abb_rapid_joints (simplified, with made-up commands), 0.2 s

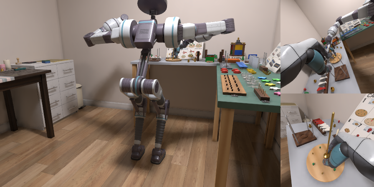R joints 138 57 -110 114 109 -37 13, 672 -97 844, -28 32 -91, 75 66 -1, 16, tips 21 33 153, 23 84 155, 8 54 93. L joints 101 75 -38 118 131 -67 -34, 573 240 1088, 7 -37 -93, -19 91 -37, 32, tips 21 -32 153, 30 -84 155, 6 -84 154. Torso joints 274. Base. Camera -1533 -490 1032, 91 33 -26, 33 -94 -2
T_ROB_R: MoveAbsJ [138.4,56.8,-110.4,113.8,109.1,-36.8,13.1], v10, fine, tool0;
T_ROB_R: g_MoveTo 16.2;
T_ROB_R: Set_thumb [21.4,32.5,153.3];
T_ROB_R: Set_index [23.1,84.0,155.0];
T_ROB_R: Set_middle [8.4,54.4,92.8];
T_ROB_L: MoveAbsJ [101.3,75.2,-38.2,118.5,131.0,-67.4,-34.0], v10, fine, tool0;
T_ROB_L: g_MoveTo 31.7;
T_ROB_L: Set_thumb [21.4,-32.0,153.0];
T_ROB_L: Set_index [29.7,-83.7,154.9];
T_ROB_L: Set_middle [5.9,-84.4,154.3];
Set_torso [273.7];
Set_base [0.0,0.0,0.0];

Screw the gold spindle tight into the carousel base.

T_ROB_R: MoveAbsJ [132.1,53.8,-102.9,106.4,122.7,-47.5,-10.4], v150, fine, tool0;
T_ROB_R: g_MoveTo 15.9;
T_ROB_R: Set_thumb [21.8,32.2,153.3];
T_ROB_R: Set_index [22.9,83.1,155.0];
T_ROB_R: Set_middle [8.5,54.5,92.7];
T_ROB_L: MoveAbsJ [101.3,75.1,-38.2,118.3,131.0,-67.5,-34.1], v10, fine, tool0;
T_ROB_L: g_MoveTo 31.4;
T_ROB_L: Set_thumb [21.3,-31.2,153.2];
T_ROB_L: Set_index [29.7,-83.9,155.0];
Set_base [0.0,-0.2,0.0];
